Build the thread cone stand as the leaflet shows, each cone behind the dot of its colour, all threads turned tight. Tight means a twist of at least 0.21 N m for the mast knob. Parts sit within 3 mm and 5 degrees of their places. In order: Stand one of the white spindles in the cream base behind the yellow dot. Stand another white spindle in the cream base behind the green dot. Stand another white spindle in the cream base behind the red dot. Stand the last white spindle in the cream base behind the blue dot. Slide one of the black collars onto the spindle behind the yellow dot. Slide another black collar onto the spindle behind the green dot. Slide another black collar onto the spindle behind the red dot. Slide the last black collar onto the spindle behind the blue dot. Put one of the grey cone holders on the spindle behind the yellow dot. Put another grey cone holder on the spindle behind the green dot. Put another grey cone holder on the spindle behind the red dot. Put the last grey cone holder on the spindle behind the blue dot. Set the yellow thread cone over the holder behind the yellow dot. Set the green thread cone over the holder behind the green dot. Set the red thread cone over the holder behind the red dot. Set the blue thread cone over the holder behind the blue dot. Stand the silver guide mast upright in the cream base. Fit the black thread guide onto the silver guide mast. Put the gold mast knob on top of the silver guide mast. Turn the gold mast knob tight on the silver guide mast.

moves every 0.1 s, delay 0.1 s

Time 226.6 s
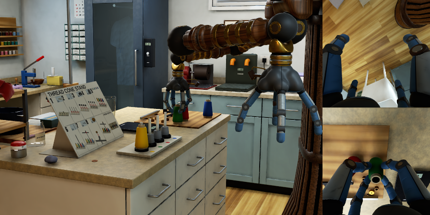C510 R519608854500600500408500461044t500469679i531500679m500532679r469500679e606526911 L582571568500600500518500598195t500610679i610500679m500390679r390500679e518511648

Rt500499500i499500500m500495500r501500499
Rt500504498i495500498m500496498r506500497
Rt500512495i486500493m500488494r515501493
Rt500517492i478500488m500480489r524501488
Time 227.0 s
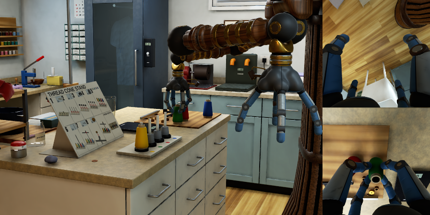C510 R519608854500600500408500461041t500469679i530500679m500529679r470500679e606526911 L582571568500600500518500598195t500610679i610500679m500390679r390500679e518511648

Rt500513494i483500491m500484492r519500491
Ri483499492
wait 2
R501494501
R501486500
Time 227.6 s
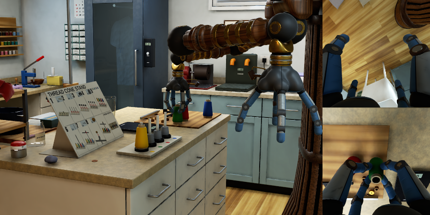C510 R519608854500600500408500461039t500471679i529500678m500529679r471500679e606526911 L582571568500600500518500598195t500610679i610500679m500390679r390500679e518511648

R501475499
R500466496e494482502
R499462490t500513494i481499491m500482491r520499490e490479501
R496461483t500515493i479499489m500480489r523499488e484481498
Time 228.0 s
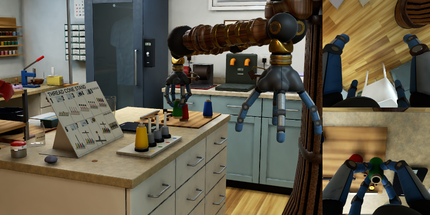C510 R518598854500600500408500461039t500471679i529500678m500529679r471500679e605521912 L582571569500600500518500598195t500610679i610500679m500390679r390500679e518511648

R493464472t500516492i477499488m500478488r525499487e475485493
R490469462e466485488
R487478450e458490482
R485485442e451494475
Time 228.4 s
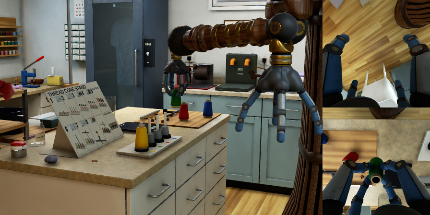C510 R515583842499600500408500461038t500471679i529500678m500528678r471500679e595513909 L582571569500600500518500598195t500610679i610500679m500390679r390500679e518511648

R484490439e449497470
R484491439e450499466
R484492439e452499463
R484492439e454498460
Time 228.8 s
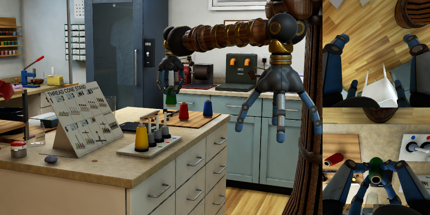C510 R508578815500600501408500461038t500471679i529500678m500528678r471500679e573511896 L582571568500600500518500598195t500610679i610500679m500390679r390500679e518511648

R485491439e457497458
R485491439e459497454
R484492439e462496452
R484491439e465495450
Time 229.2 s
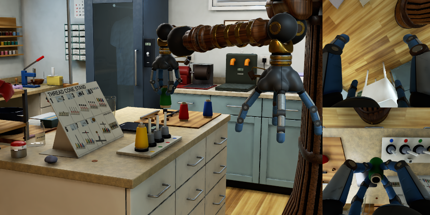C510 R501574788501600501408501461038t500471679i529500678m500528678r471500679e554509877 L582571568500600500518500598195t500610679i610500679m500390679r390500679e518511648

R484491440e468496447
R484491440r524498487e472496446
R485491440e475497443
R485492441e479497443
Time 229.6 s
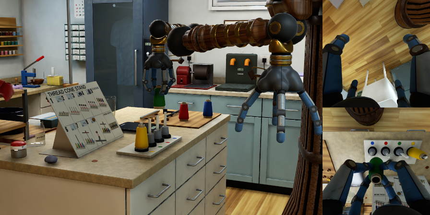C510 R493571760501600501408501461038t500471679i529500678m500528678r471500679e540506853 L582571568500600500518500598195t500610679i610500679m500390679r390500679e518511648

R486493446e484495448
R488494454e488494453
R491500466
R494508478
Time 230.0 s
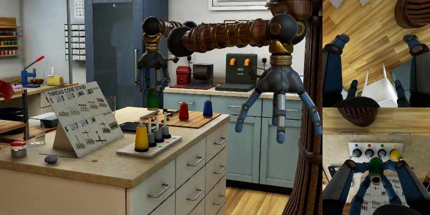C510 R487568735501600501408501461038t500471679i529500678m500528678r471500679e532503829 L582571568500600500518500598195t500610679i610500679m500390679r390500679e518511648

R498512491
R500511499
R501506501
hold
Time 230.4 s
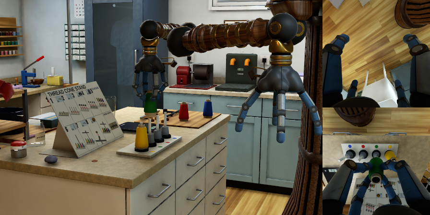C510 R485573729500600501408501461038t500471679i529500678m500528678r471500679e531506823 L582571568500600500518500598195t500610679i610500679m500390679r390500679e517511648

R501499501
hold
hold
hold
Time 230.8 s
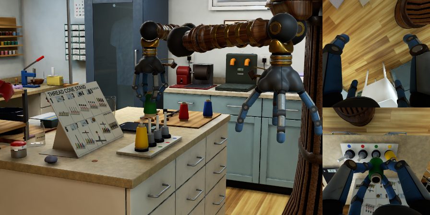C510 R485573729500600500408500461038t500471679i529500678m500528678r471500679e531506823 L582571568500600500518500598195t500610679i610500679m500390679r390500679e518511648

R502499502
R502499502
hold
hold
R500503502
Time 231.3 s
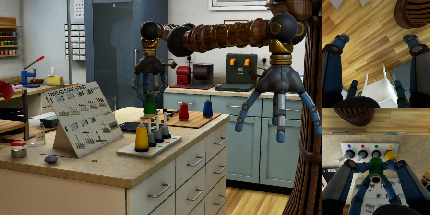C510 R485573729500600500408500461038t500471679i529500678m500528678r471500679e531506823 L582571568500600500518500598195t500610679i610500679m500390679r390500679e518511648

R500508502
R500517501
R500526501e500513494
R501534501e501517495
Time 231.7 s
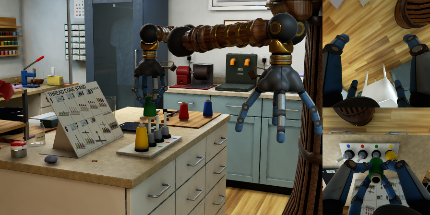C510 R485578729500600500408500461038t500471679i529500678m500528678r471500679e531509823 L582571568500600500518500598195t500610679i610500679m500390679r390500679e518511648

R501538501500500500500e502520495
R501536501e502519495
R502529501t500517492m499479489r524497487
R502519500
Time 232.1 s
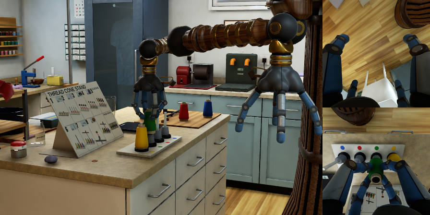C510 R485594729501600501408501461038t500471679i529500678m500528678r471500679e532517822 L582571568500600500518500598195t500610679i610500679m500390679r390500679e518511648

R502511500
R501504501
hold
R501499501
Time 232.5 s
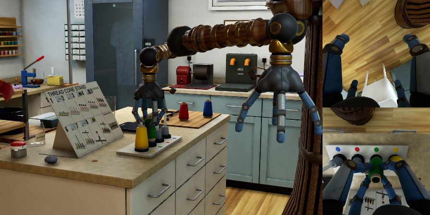C510 R485600729500600501408501461038t500471679i529500678m499528678r471499679e533520821 L582571568500600500518500598195t500610679i610500679m500390679r390500679e518511648

hold
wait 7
R502502501
R502505501
R502507501500500499500
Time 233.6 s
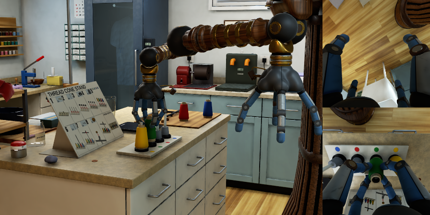C510 R485601729500600501408501461038t500471679i529500678m499528678r471499679e533521821 L582571568500600500518500598195t500610679i610500679m500390679r390500679e518511648

R502508501
R501508501
R501506501
hold
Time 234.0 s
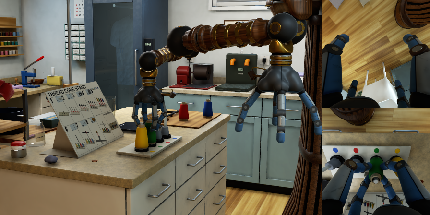C510 R485605729501600501408502461038t500471679i529500678m499528678r471499679e533523821 L582571568500600500518500598195t500610679i610500679m500390679r390500679e518511648

R502500501500500501500i477498488m500479489
hold
R501499501
Rt500513494i482498492m500484492r518498491
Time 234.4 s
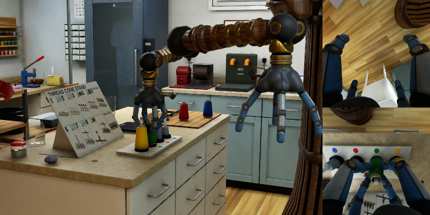C510 R485606729501600501408501461038t500471679i529500678m500528678r471499679e533524821 L582571568500600500518500598195t500610679i610500679m500390679r390500679e518511648

Rt500504498i494499497m500494497r506499497
Rt500499500i501500500m500501500r499500500
Rt500499500i501500500m500501500r499500500
Rt500499500i502500500m500502500r499500500
Rt500498500i502500500m500502500r498500500
Rt500495500i505500500m500506500r494500500
Rt500492499i508500500m500508500r491500499
Rt500495499i506500500r493501499
